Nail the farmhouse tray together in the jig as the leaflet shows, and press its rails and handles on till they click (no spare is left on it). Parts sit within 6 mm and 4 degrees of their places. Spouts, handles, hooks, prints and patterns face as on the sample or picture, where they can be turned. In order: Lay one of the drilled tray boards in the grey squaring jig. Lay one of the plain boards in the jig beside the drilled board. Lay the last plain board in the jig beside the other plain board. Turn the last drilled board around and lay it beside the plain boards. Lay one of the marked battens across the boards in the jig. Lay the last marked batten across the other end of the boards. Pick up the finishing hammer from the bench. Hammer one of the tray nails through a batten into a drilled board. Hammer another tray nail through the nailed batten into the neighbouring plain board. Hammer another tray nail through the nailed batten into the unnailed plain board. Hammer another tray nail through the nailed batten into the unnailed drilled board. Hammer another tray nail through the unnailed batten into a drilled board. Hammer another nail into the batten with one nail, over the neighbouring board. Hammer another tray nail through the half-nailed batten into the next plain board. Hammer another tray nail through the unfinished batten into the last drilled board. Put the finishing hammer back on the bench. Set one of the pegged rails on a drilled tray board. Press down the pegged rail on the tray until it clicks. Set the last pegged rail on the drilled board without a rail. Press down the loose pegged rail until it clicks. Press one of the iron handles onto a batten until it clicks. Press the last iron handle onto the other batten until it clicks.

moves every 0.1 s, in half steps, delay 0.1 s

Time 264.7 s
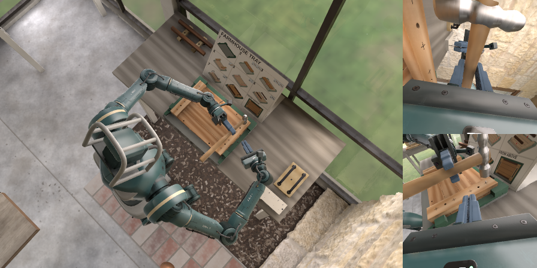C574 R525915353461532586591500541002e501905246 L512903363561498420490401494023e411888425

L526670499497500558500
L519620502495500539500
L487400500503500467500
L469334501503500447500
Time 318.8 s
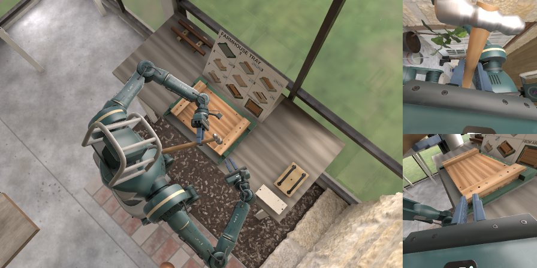C574 R506915332461533586591501541013e490895220 L474892345497496400474404505022e410875429

R490458530491508538500 L527506538497470510500
R487470538489512552500 L529506542498468513500
R487476540487514558500 L530506543498468513500
R489478542487514558500 L530506543496466512500
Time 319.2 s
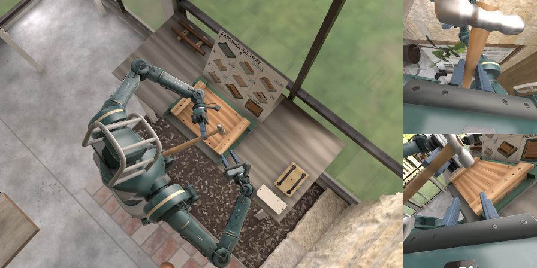C574 R503907339457526586588533534045e493895223 L480894353520495402483401502022e403876432

R489478542489512557500 L529508545496466512500
R489478542489512557500 L527508543496468512500
R489478542487512558500 L524504538497472510500
R490478540487514558500 L518504529498478509500
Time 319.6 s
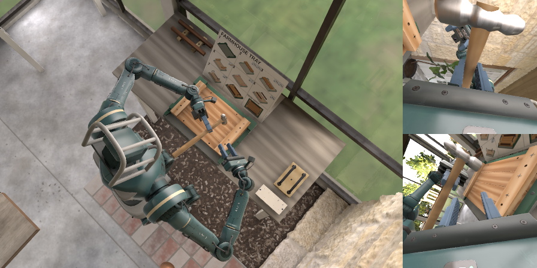C574 R501902348456514588567571522046e496899230 L486896363545495411493400501022e395878435

R490478540487514558500 L511502516499488504500
R490478543488514556500
R490478543488512556500 L500498500
R490478540488512556500
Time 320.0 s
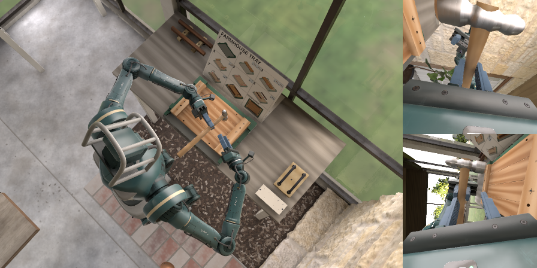C574 R499897358460505592532594509046e498900235 L488896366552496414496400502022e392878435

R493482532489512547500 L500498500501500498500
R495486524492508537500
R498494513496504519500
R499498504498502506500
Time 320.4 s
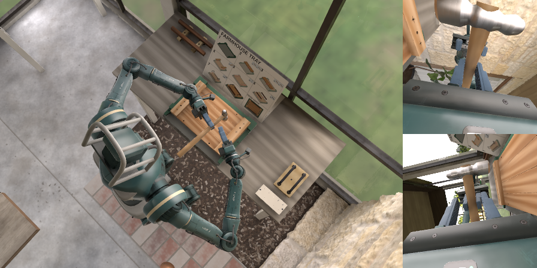C574 R497894364465499594500600501046e501901239 L488896366552497414496400502022e392878435

hold
hold
hold
R493502522500498500500
R486504545
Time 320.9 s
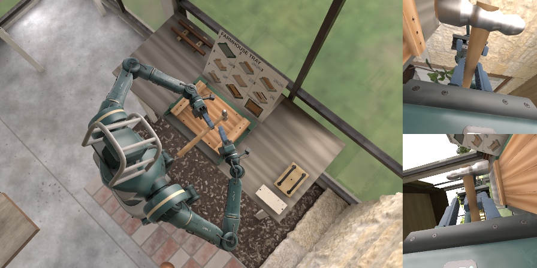C574 R497894364466499594499600501046e501900239 L488896366552497414496400502022e392878435

R482502554500498500500
R482500547
R488500526
hold
